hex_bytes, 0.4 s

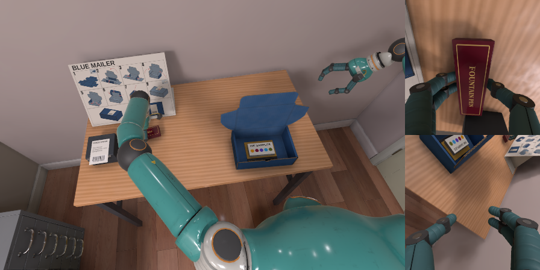R 471 657 625, -60 78 17, -62 -59 52, 57, tips 0 -38 145, 12 37 146, -12 37 146. L -311 850 532, -19 98 -4, 25 1 -97, 46, tips 0 31 145, 12 -32 146, -12 -32 147. Base. Camera 880, -4 85 52, 100 5 0

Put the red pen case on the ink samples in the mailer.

93281481D64099FA40AB28008298018007E28028007CB801A5D97E52381F7F1866C16800800800800800800800800800800800800
